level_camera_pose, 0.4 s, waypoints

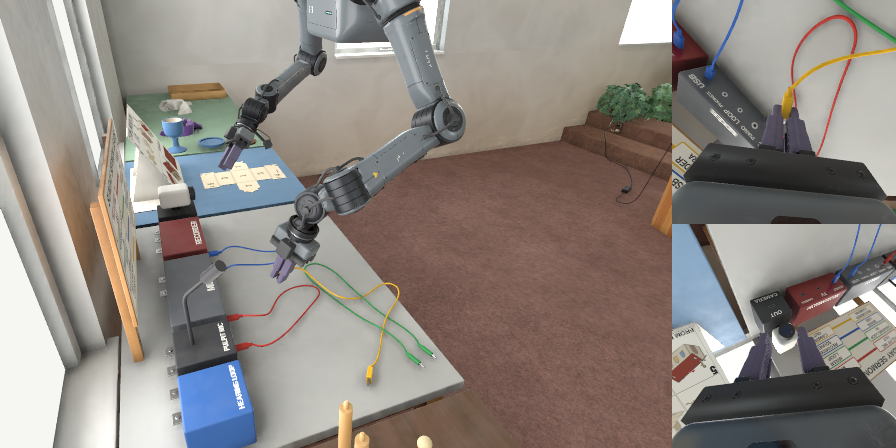R -337 515 1289, -38 66 -65, 57 -38 -73, 38. L -119 597 822, -40 91 6, 77 37 -51, 10. Base. Camera 699, 1 49 87, 100 -2 0
R416629572462566435557462427038 L470649455460591506577537449010 B500500500

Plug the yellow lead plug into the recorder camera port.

R424634558468555423559448439038 L449646485443580519555554436000
